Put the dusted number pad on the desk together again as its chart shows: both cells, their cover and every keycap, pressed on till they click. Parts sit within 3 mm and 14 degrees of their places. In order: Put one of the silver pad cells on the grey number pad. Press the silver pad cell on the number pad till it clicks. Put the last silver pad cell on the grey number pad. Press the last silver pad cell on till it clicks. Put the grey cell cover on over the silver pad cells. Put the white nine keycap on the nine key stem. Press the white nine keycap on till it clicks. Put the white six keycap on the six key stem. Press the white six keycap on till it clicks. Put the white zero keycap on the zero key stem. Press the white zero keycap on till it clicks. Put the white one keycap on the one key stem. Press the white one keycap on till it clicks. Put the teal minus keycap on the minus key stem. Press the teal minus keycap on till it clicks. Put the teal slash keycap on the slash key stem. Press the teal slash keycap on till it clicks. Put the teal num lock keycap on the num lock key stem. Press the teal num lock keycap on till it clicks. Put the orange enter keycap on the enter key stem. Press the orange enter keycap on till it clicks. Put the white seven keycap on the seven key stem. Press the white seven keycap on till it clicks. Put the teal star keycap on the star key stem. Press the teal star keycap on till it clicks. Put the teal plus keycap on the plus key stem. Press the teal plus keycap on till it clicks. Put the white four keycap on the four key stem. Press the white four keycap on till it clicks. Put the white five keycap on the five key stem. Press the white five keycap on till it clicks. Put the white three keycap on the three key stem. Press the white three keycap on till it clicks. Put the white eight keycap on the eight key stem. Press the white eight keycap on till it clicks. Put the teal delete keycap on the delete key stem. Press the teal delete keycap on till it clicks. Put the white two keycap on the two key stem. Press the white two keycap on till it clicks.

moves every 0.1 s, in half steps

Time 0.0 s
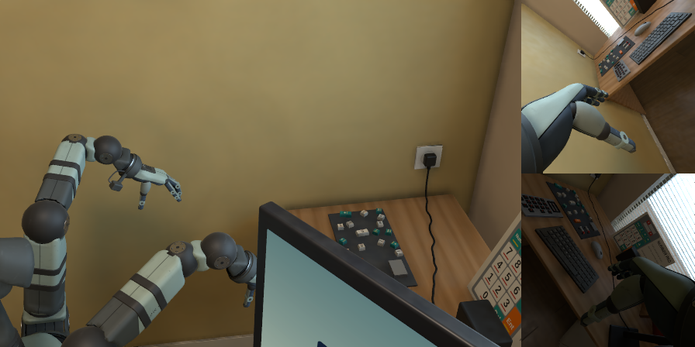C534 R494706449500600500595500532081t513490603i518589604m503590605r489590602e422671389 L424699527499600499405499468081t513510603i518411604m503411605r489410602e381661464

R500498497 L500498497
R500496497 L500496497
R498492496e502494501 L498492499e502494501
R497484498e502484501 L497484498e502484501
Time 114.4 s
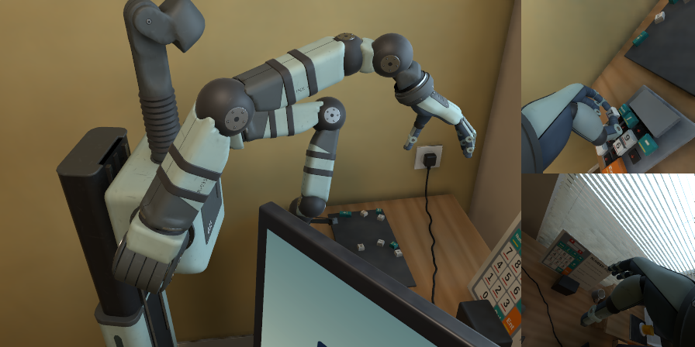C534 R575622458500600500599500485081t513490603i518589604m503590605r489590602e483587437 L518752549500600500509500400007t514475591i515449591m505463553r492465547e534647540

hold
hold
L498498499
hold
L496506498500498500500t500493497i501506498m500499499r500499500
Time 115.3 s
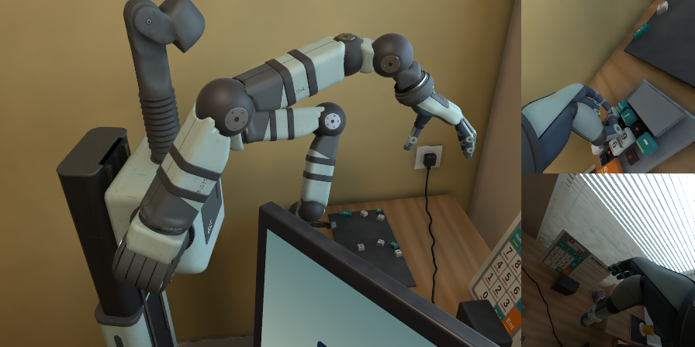C534 R575622458500600500599500485081t513490603i518589604m503590605r489590602e483587437 L517756549500600500511500401007t514475591i515449592m505462553r492464547e534651539

L498506499t501494497
Lt500498499i500502499
Lt500501500i500499500
hold
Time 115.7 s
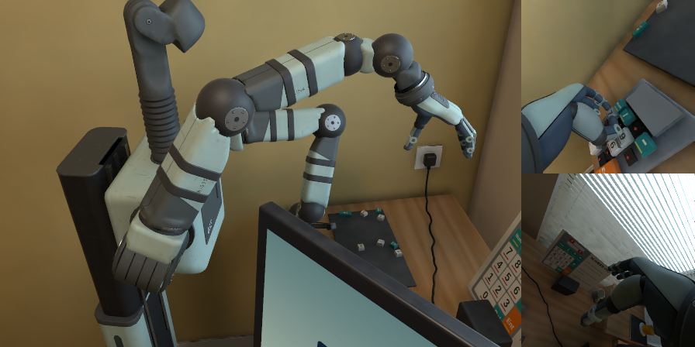C534 R575622458500600500599500485081t513490603i518589604m503590605r489590602e483587437 L517757549500600500511500401007t514475590i515449592m505462553r492464547e534651539

Lt500501500i500499500
Lt500502500i500498500
Li500497500m500501502r500501502
Lt500501500m500501505r500501504
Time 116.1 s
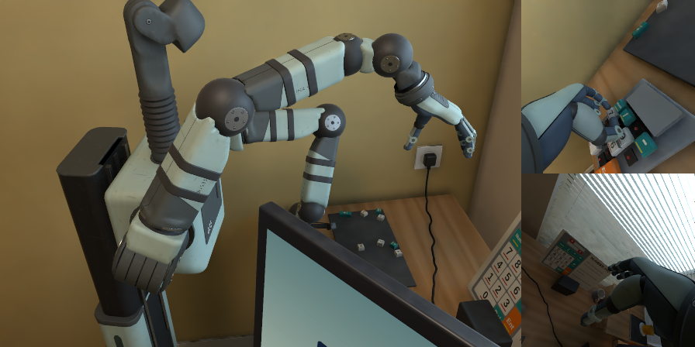C534 R575622458500600500599500485081t513490603i518589604m503590605r489590602e483587437 L517757549500600500511500401011t514477590i515446592m505462554r492465548e534651539

Lt500499500r500502505
L496492498m500500505r500501505
L497484496i500502499m500501506r500501505
L497486496t501496500i501505499
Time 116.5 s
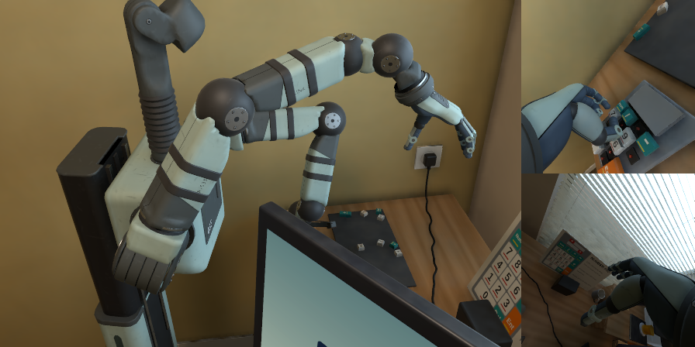C534 R575622458500600500599500485081t513490603i518589604m503590605r489590602e483587437 L517755549500600500511500401009t514476590i515446592m505464561r492466555e534650539

Lt501495500i501505500
Li500505500
L498498499i500505500
Lt500498500i500505500
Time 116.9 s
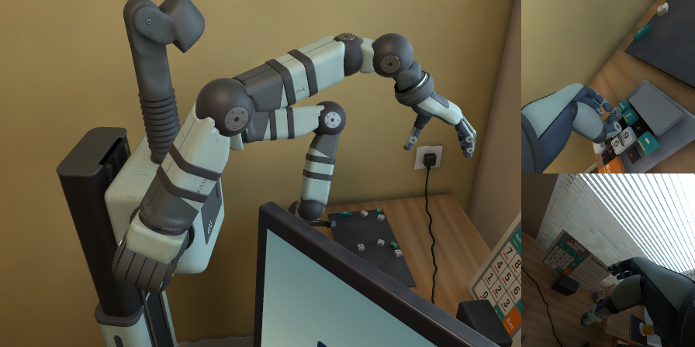C534 R575622458500600500599500485081t513490603i518589604m503590605r489590602e483587437 L517755549500600500511500401000t515472591i515453592m505464562r492466556e534650539

Lt500498500i501505500
Lt500497500i501504500
Lt500496500
L498504499t500496500
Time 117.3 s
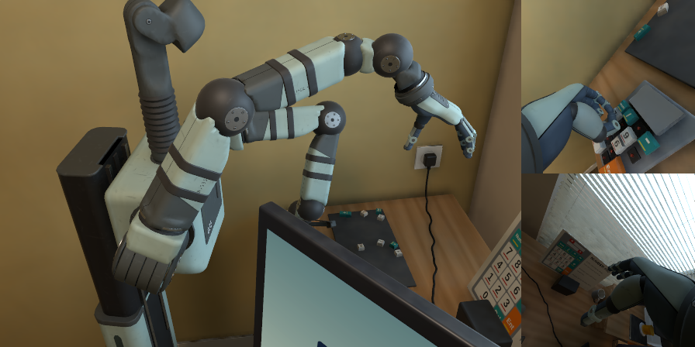C534 R575622458500600500599500485081t513490603i518589604m503590605r489590602e483587437 L517755549500600500511500401000t515468591i516457592m505464563r492466556e534650539

L498510499t500496500
L498514499t500495499
L496516498t500498498i500503498m500500499r500500499
L496518498t501496498i501505497m500500498r500500498
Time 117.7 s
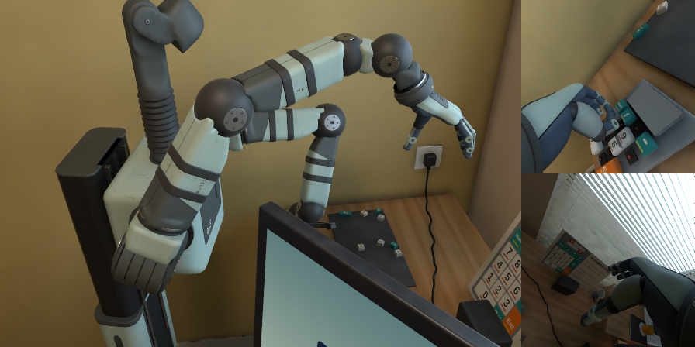C534 R574622458500600500599500485081t513490603i518589604m503590605r489590602e483587437 L517756549500600501511501401000t514466589i516458590m505464562r492466555e534651539

Lt501495497i501507497m500500497r500500497
Lm500500497
Lm500500497r500500498
L497512496m500500497r500500498
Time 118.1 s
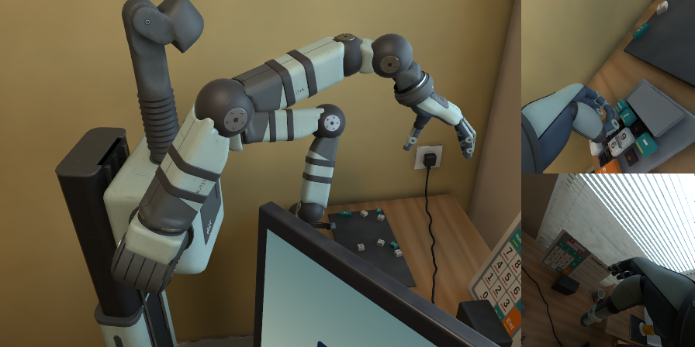C534 R574622458500600500599500485081t513490603i518589604m503590605r489590602e483587437 L517756549500600501511501401000t514467589i517459589m505464558r492466552e534651539

L497504496r500500498
L499492497m500500498r500500498
L508484497499504502500t501497499i500502499m500500499r500500499
L524478496500510500500t500504501i499493501m500500502r500500502
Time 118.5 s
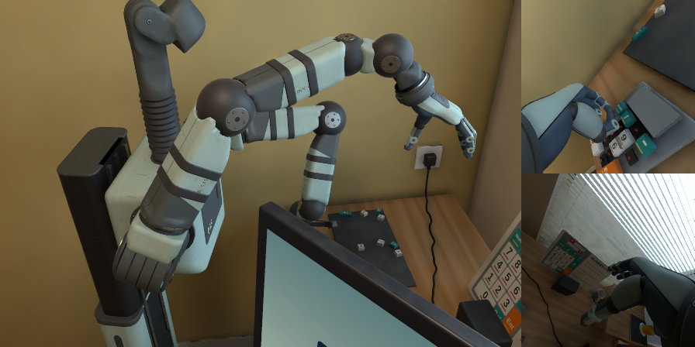C534 R575622458500600500599500485081t513490603i518589604m503590605r489590602e483587437 L519754549500600500509500400000t514467590i516458591m506464556r492466550e534650539

L547476494500520500500t500509502i498486501m500500504r500500505e499476502
L573480491501530498500t500510502i498486501
L599486488501540498500t500507501
L620494486500546500500t500503499m500500503
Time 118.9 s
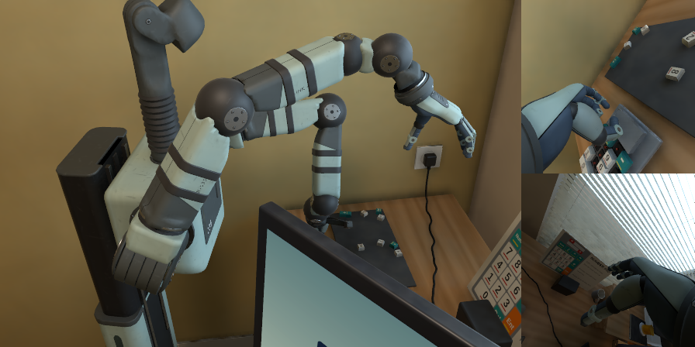C534 R575622458500600500599500485081t513490603i518589604m503590605r489590602e483587437 L536751548500600500485500401011t514477591i514444592m506464560r492466555e534644538

L629496484502552501500i500499500
L631496485503554499500
L631498485501554498500
L629502485501552498500
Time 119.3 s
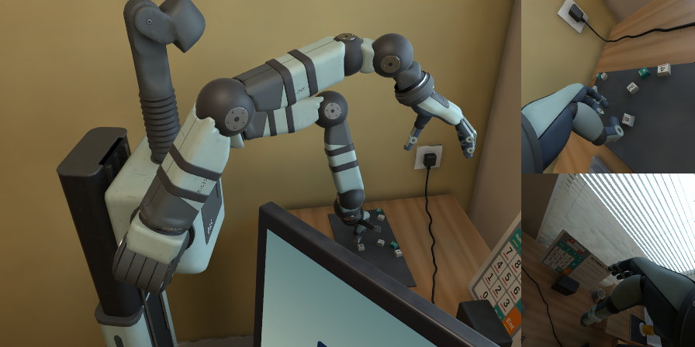C534 R575622458500600500599500485081t513490603i518589604m503590605r489590602e483587437 L564752546500600500450500413011t514477590i514443592m506464562r492466555e534641536

L617506487501546498500
L598510489501540498500
L569514491500530500500
L545514495500520500500
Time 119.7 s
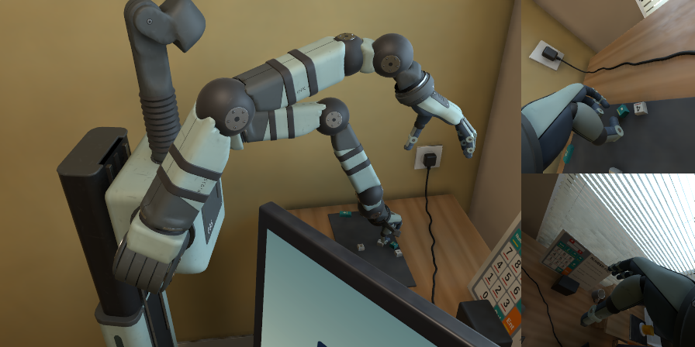C534 R575622458500600500599500485081t513490603i518589604m503590605r489590602e482587437 L583755544499600500429500429011t514477590i514443592m506464562r492466555e535645534

L521508497498510499500
hold
hold
L496498498
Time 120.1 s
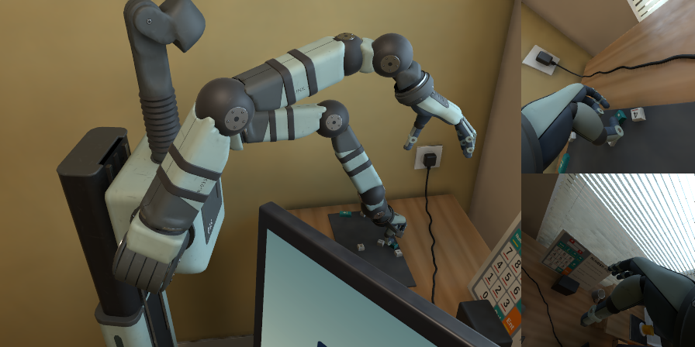C534 R575622458500600500599500485081t513490603i518589604m503590605r489590602e482587437 L585755544500600500427500431011t514477590i514443592m506464562r492466555e535646534

hold
L498506499501502498500
L497516501
L496522500500502500500
L496520500
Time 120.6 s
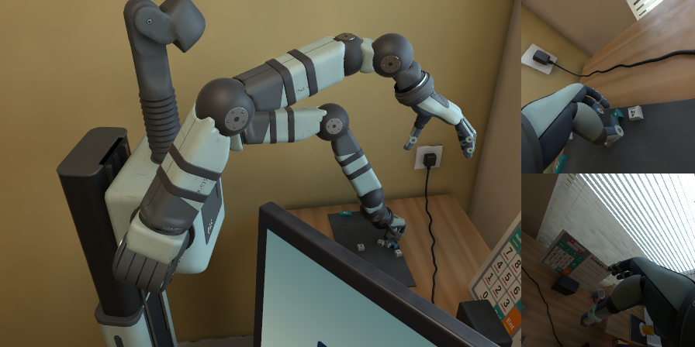C534 R575622458500600500599500485081t513490603i518589604m503590605r489590602e482587437 L585758544500600500427500432011t514477590i514443592m506464562r492466555e535649533

L498514499
L498508499t500499500i500501500
Lt500496500i500505500
L498500499t500495500
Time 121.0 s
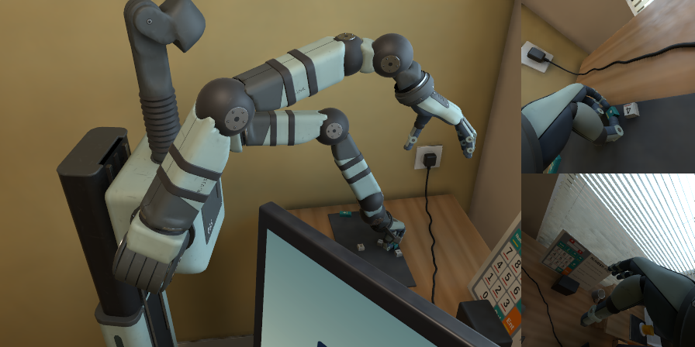C534 R575622458500600500599500485081t513490603i518589604m503590605r489590602e482587437 L585761544500600500427500432009t514476590i514445592m506464562r492466555e535651533

Li501505500
Li501505500
Lt500501499i500502498
Lt501498498i501504497m500500498r500500498
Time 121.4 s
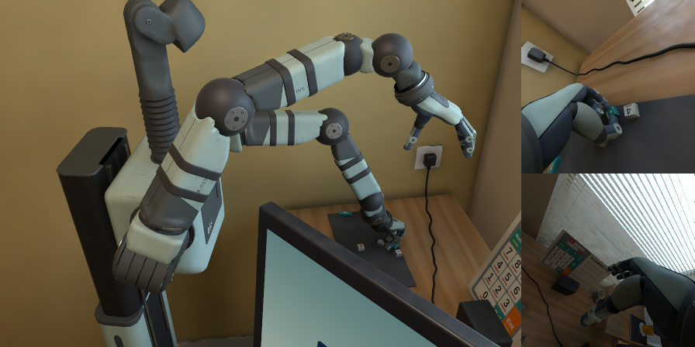C534 R575622458500600500599500485081t513490603i518589604m503590605r489590602e482587437 L585761544500600500427500432006t514474591i515448592m506464562r492466555e535651533

Lt501495497i501505496m500500497
Li501505498r500500497
L496488498t501493498i501506498m500500497
L496478498m500500497r500500498
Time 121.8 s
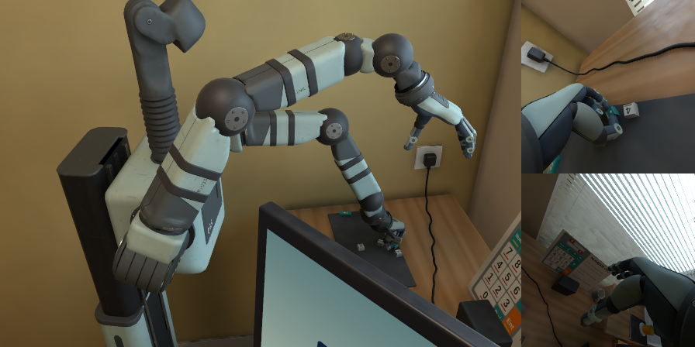C534 R575622458500600500599500485081t513490603i518589604m503590605r489590602e482587437 L585761544500600500427500432006t515475590i515449591m506464560r492466552e535651533

L487466498500496500500r500500498
L474458499502490501500m500500497r500500498
L453458497500480500500
L430464498500470500500t500494497m500500497r500500498
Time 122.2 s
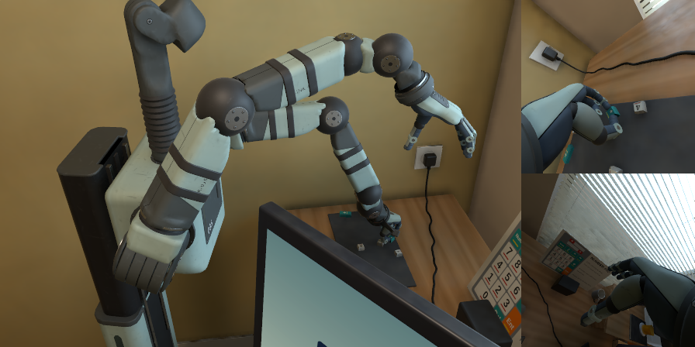C534 R575622458500600500599500485081t513490603i518589604m503590605r489590602e482587437 L580753544500600500432500427006t515474591i515449592m506464555r492466550e535643534

L405478494500460500500
L388492493500454500500
L379500493499450502500m500499499r500499499
L375502493499448502500
